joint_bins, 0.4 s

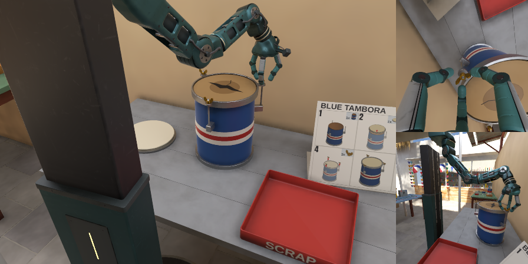R joints 22 38 70 -24 -75 -144, 578 -252 329, -1 0 -100, -51 86 0, 39, tips 0 -28 152, 24 14 153, -24 14 152. Torso joints 827. Base. Camera -537 -435 831, 77 32 -55, 35 -93 -4

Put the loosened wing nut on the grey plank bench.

129 129 126 129 129 127 66 128 128 128 128 128 128 128 128 128 128 128 128 128
